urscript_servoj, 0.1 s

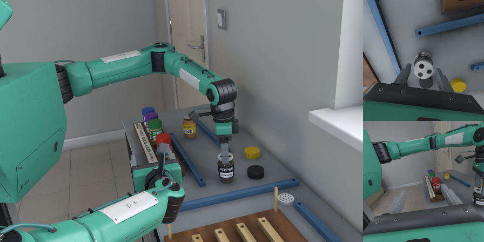R joints 88 41 -108 110 10 44 -115, 445 19 200, -37 93 -1, 93 37 -1, 84. L joints 94 43 -100 96 91 -83 56, 621 229 97, 1 1 -100, -5 100 1, 60. Torso joints 537. Base. Camera 698 -781 639, -19 91 -38, 98 17 -9
servoj([1.5323, 0.7204, -1.8872, 1.9266, 0.1757, 0.7647, -2.0156]) # right
rq_move(60) # right
servoj([1.6355, 0.7455, -1.7379, 1.6727, 1.5900, -1.4425, 0.9704]) # left
rq_move(116) # left
set_torso([0.537])
set_base([0.000, 0.000, 0.0000])

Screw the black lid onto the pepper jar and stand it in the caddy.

servoj([1.6538, 0.7368, -1.7325, 1.6403, 1.6104, -1.4615, 1.0333]) # left
set_base([0.000, 0.000, 0.0002])
